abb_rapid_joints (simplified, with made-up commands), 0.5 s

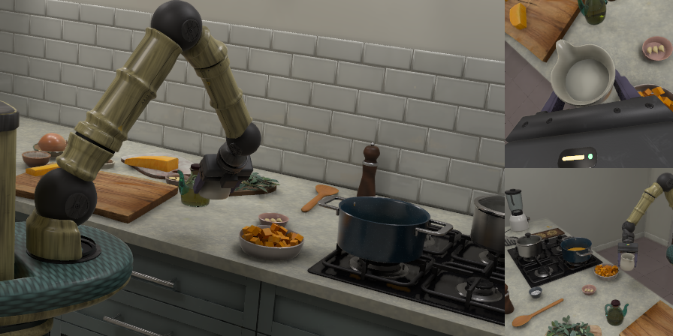R joints 0 28 6 119 70 42 49, 509 185 1035, 15 69 -71, 98 -22 0, 77. Torso joints 699. Camera -531 -1431 1595, 56 79 -25, 83 -56 9
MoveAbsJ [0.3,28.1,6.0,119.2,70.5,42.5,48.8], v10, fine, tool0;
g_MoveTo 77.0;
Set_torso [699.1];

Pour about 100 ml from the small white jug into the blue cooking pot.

MoveAbsJ [6.2,28.8,-2.6,106.7,61.7,53.5,59.2], v300, fine, tool0;
g_MoveTo 67.0;
